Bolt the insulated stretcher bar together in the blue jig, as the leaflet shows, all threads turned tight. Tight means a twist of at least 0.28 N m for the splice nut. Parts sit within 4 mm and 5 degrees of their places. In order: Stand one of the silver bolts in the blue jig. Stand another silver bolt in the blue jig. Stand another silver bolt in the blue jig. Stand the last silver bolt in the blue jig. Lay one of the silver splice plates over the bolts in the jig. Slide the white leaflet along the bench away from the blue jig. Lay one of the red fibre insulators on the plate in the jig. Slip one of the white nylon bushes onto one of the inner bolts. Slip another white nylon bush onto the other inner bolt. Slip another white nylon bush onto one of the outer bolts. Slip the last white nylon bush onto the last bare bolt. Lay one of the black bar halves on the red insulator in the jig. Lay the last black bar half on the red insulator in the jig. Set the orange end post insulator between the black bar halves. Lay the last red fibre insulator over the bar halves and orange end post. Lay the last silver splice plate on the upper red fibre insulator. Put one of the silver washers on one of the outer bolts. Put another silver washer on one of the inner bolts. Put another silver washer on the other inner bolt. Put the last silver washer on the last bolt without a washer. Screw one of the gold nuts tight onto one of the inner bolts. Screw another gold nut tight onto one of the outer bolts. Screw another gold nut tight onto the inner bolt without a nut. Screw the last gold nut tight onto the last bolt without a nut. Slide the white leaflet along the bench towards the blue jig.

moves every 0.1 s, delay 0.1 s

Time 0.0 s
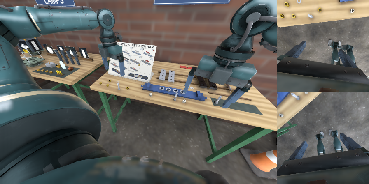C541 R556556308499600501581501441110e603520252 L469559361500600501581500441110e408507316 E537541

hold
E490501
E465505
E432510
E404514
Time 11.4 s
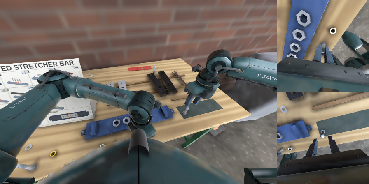C546 R563590318500600500597500526036e625537275 L503606289500600500551500414010e431553310 E500546

L494473506500497500500
L488473511500495500500
L480479520500491500500
L475488526500488500500
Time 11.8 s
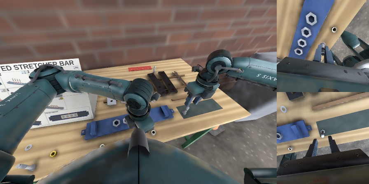C546 R563590318499600500597500526036e625537275 L498594294501600501558500418010e425547310 E500546

L472497529500486500500
L474504528500487501500
L482511519500492501500
L490513510500496500500
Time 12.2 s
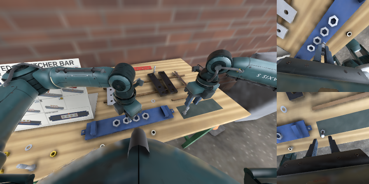C546 R563590318500600500597500526036e625537275 L488594304500600500570500429010e413547306 E500546

L496508504501498500500
L499503501
hold
hold
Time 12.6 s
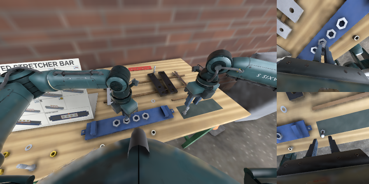C546 R563590318500600500597500526036e625537275 L486598306500600501572501431010e412548305 E500546

hold
R500510500 L499505501499499500500
R500521500 L498510502
R500527500 L498510502
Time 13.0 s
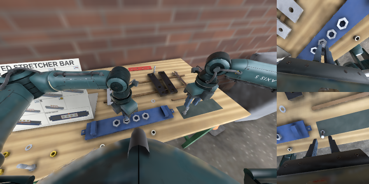C546 R563596318499600500597500526036e625539275 L485600306500600500573500431010e411550305 E500546

R500526500 L499507501
R500524500 L500505500
R500520500 L501505500
R500512500 L501506500
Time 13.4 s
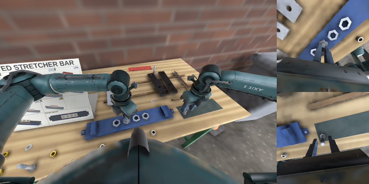C546 R563605318499600500597500526036e625542275 L485602306500600500573500431010e411551304 E500546

L500507501
L500504501
R500500500500500500464
hold
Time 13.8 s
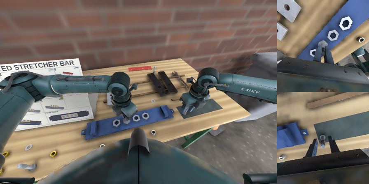C546 R563606318499600500597500526032e625543275 L485603306500600500573500431010e411552304 E500546

hold
hold
hold
hold
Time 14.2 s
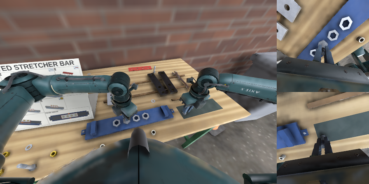C546 R563606318499600500597500526010e625543275 L485603306500600500573500431010e411552304 E500546

hold
hold
L500503501500500500516
hold
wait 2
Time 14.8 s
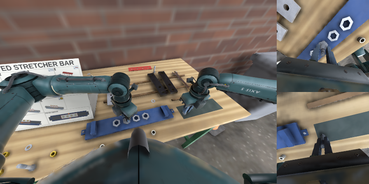C546 R563606318499600500597500526010e625543275 L485604306500600500573500431026e411552304 E500546

R500494500 L500494500
R498482500 L500485500
R493472498500498500500 L500475500
R485467495500496500500 L500467500e502480503
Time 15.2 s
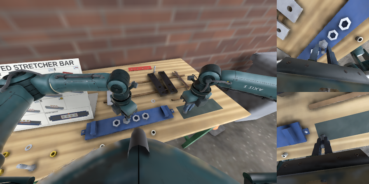C546 R562599318499600501596500527010e624541275 L485598306500600500573500431026e411549305 E500546

R476468491500495500500 L500467500e502479503
R467473488500493500500 L500475500
R461478486500491500500e480488526 L500485500
R458482485500490500500 L500494500
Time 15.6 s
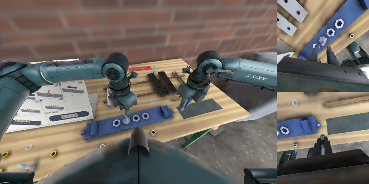C546 R546587312500600501592500539010e619536284 L485587306500600500573500431026e411543305 E500546

R456484484500490500500
R457485485500490501500 L500500500
R463487487499492501500
R472490490499494500500
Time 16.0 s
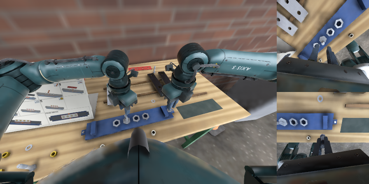C546 R531581306500600500587500550010e606532296 L485587306500600500573500431026e412542306 E500546

R483494494500496500500
R492497497
hold
hold
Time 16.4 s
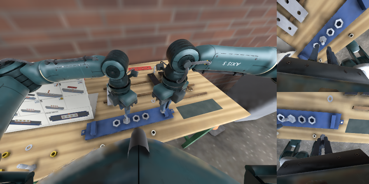C546 R526579304500600500585500553010e601531299 L485587306500600500573500431026e412542306 E500546

hold
B499499503
B499495510
B499490521
B499485533
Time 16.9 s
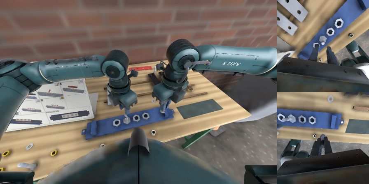C546 R526579304500600500585500553010e601531300 L486587306500600500573500431026e412543305 E500546

B498481544
B498476553
B498472561
B498470567
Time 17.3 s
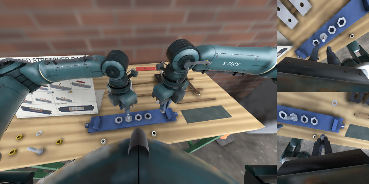C546 R526579304500600500585500553010e601531302 L485587306500600500573500431026e411543303 E500546

B497468573
R500500500 B497466575
B498465577
B498465577
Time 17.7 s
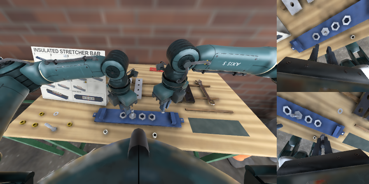C546 R526579304500600500585500553010e601531302 L485587306500600500573500431026e411543303 E500546

B498466575
B498468572
B498470567
B498473561
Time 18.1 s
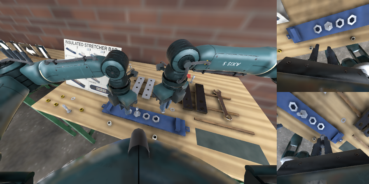C546 R526580304500600500585500553010e601531301 L485587306500600500573500431026e411543303 E500546

B498477553
B498481544
B499485533
B499490521
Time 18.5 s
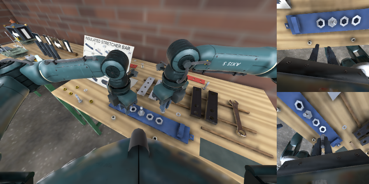C546 R526580304500600500585500553010e601531299 L485587306500600500573500431026e412543306 E500546

B499495511
hold
hold
hold
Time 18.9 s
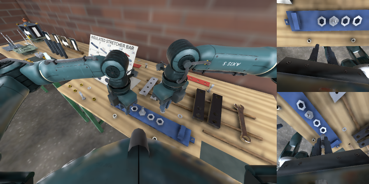C546 R526580304500600500585500553010e601531299 L485587306500600500573500431026e412543306 E500546

hold
hold
R500510500 L488501506500502500510
R501522500 L475502514500505500500
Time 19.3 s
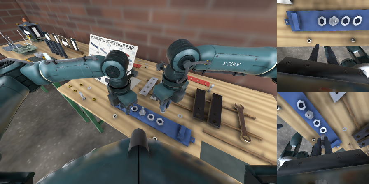C546 R526583304499600500585500553010e601532299 L482587308500600500571500430031e410543305 E500546

R501531499 L464503520500508500500
R502535499 L457503523500509500500
R502531499 L454503524500509500500
R501522499 L453503525500510501500
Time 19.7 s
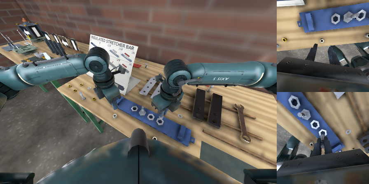C546 R527595304499600500585500553010e602539299 L466588316501600500562499422036e395544295 E500546

R501511500500501500500 L454503525500510501500
L454503526500510500500
L454503526500510500500
L453503525500510501500
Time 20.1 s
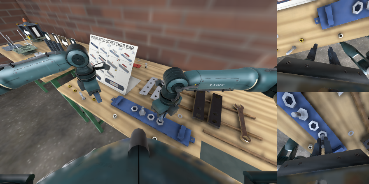C546 R527598304499600500585500552010e603541299 L445589327501600500550499413036e384544285 E500546

L453504525500510501500e487496484
L455504525500510500500
L455503525501510500500
L456503524501510500500
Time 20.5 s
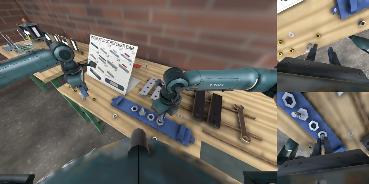C546 R527598304499600500585500552010e603541299 L424591338501600500537499407036e380543279 E500546

L465502519500508500500
L476501514500505501500
L488501507
L497500502501501500500
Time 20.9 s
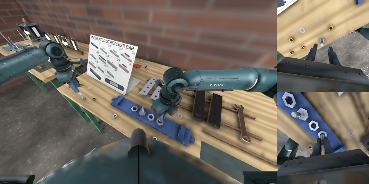C546 R527598304499600500585500552010e603541299 L413592344500600500529499404036e379543278 E500546

hold
hold
hold
R499504499 L500511500500500501500
R499507498 L500521501
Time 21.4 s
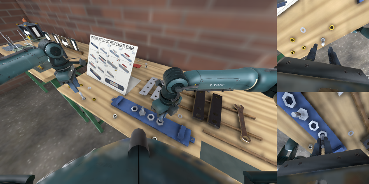C546 R527599304499600500585500552010e602541299 L413594344500600500528500404036e379544278 E500546

R499507499 L500526501
R500505500501500500500 L501526500
R500505500 L500524499
R500505499 L500520500
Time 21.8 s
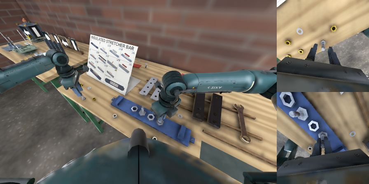C546 R527601304499600501585500552010e602543299 L413605344500600500528500404036e379548278 E500546

R500506500 L500511500
R500506500 L500504500
R500504500 Le500497501
hold
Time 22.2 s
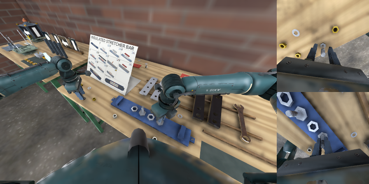C546 R527604304500600501585500552010e602544299 L413608344500600500528500404036e380548278 E500546

hold
L500499500499500500464
hold
L500500500500500500500
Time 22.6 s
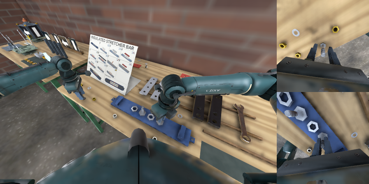C546 R527604304499600501585500552010e602544299 L413607344499600499528499404025e380548278 E500546

L500500500
hold
hold
hold
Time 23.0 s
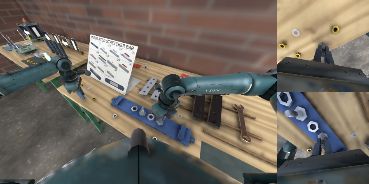C546 R527604304499600501585500552010e602544299 L413607344499600500528500404010e380548278 E500546

hold
R500500500500500500516
hold
hold
hold
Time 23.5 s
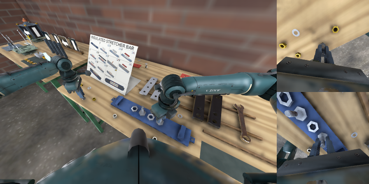C546 R527604304499600501585500552026e602544299 L413608344499600500528500404010e380548278 E500546

hold
hold
R500493500 L501493500
R500480500 L503480499
R500468500500500500510 L509471497500502500500
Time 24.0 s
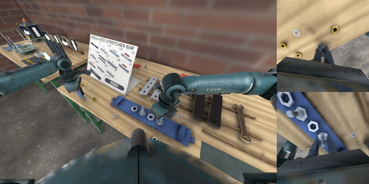C546 R527600304499600501585500552026e602542299 L413604344500600500528500404010e380547278 E500546

R501462500e501477499 L520468494500504500500e501494502
R505464503500504500500 L533472492500506500500e506490510
R512473507500511500500 L543481489499507500500
R518485511499516500500 L549488487499508500500
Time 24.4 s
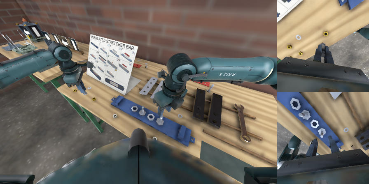C546 R530584306499600501590500543036e605534297 L429592340500600499519499402010e382543282 E500546

R520495512499518500500 L552492486500509500500
R521501513500518500500 L552492486500509500500
R521502513500518500500 L551493486500508500500
R521502513500519500500 L553493486500509500500
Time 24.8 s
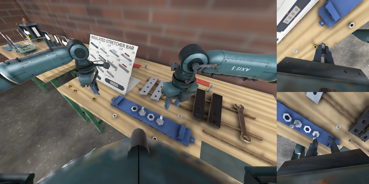C546 R538584311499600500598501520036e611534291 L449589335499600500508500400010e390543291 E500546

R521502513501519500500 L553493486500509500500e530496525
R521502513501518499500 L552492486500509499500e531494523
R521502512500518500500 L551493485500509499500
R521502512500519500500 L551495486500509500500
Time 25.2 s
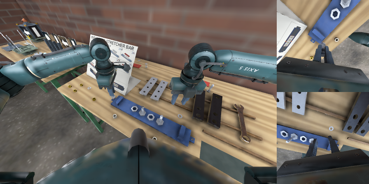C546 R549586317499600501599501488036e617535286 L475586328499600500492500400010e405542302 E500546

R521502512500519500500 L551498487499508500500
R521502513500518500500 L546508488499507500500
R521502513500518500500 L535523491500506500500
R520501513500518500500 L522531494500504499500
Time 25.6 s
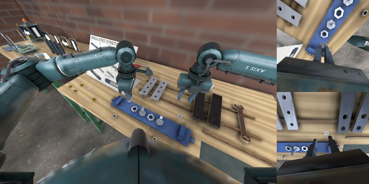C546 R558586323499600501592501461036e620536281 L493592324498600499482499402010e421545309 E500546

R520501513500519499500 L510530497500502499500
R520501513500519499500 L503521499
R521502512500518500500 L500509500
R522502513500518500500
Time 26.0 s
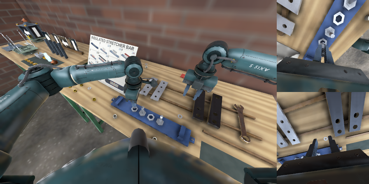C546 R567587328499600500577501437036e623537278 L494600324499600499481499402010e422550309 E500546

R521502513500519500500
R520502513500519500500
R520501512501518500500
R521501512501518500500 L500500500
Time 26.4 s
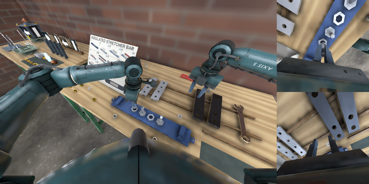C546 R575588333499600501559501420036e624537276 L494599324499600499481499402010e422550309 E500546

R521502513500518500500
R521502513500519500500e500498499
R520501513500519499500e500497500 Le500495501
R520501513500518499500e500499500
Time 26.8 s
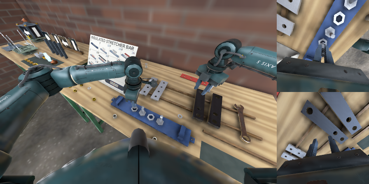C546 R584588339500600500534501406036e625536275 L494599324499600499481499402010e422548309 E500546

R520502513500518500500
R521502513500518500500
R521501512501518500500
R521501512501518500500
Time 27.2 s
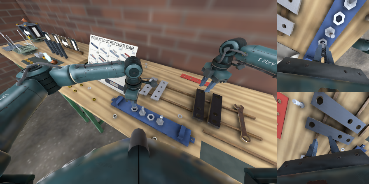C546 R593589345499600501507501400036e624537276 L494599324499600499481499402010e422548309 E500546

R521502513500518500500
R520502513500519499500
R520502513500519499500
R521502513500518500500
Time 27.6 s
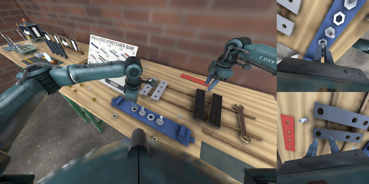C546 R603589351500600500475500403036e623537278 L494599324499600499481499402010e422548309 E500546

R521502512500518500500
R521501513500518500500
R520501513501518500500
R520501513501518499500
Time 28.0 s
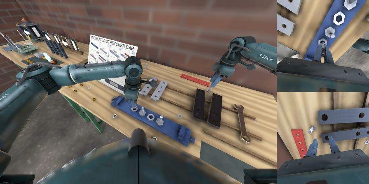C546 R611590356499600500453500412036e621538281 L494599324499600499481499402010e422548309 E500546

R520502512500518499500
R518501511500516500500
R514501508500512500500
R509501505500508500500
